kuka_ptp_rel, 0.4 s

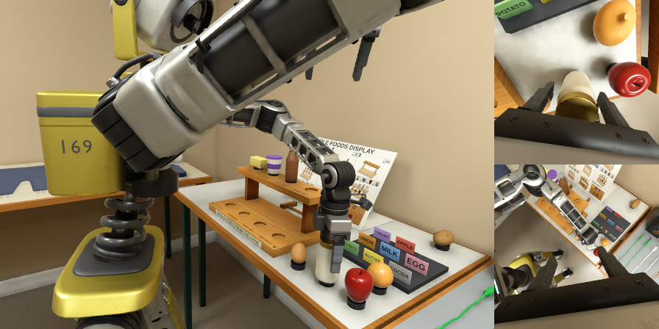R joints 127 40 -84 104 -52 80 -2, 363 -51 498, 13 48 -87, 97 -26 0, 76. L joints 85 13 -111 86 -94 68 65, 434 22 71, 0 0 -100, -17 -99 0, 82. Torso joints 449. Base. Camera 88 -593 462, 21 95 -24, 98 -21 3

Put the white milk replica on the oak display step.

L: PTP_REL {A1 0.74, A2 0.31, A3 0.42, A4 0.60, A5 0.51, A6 0.63, A7 0.03}
L: GRIP(51.8)
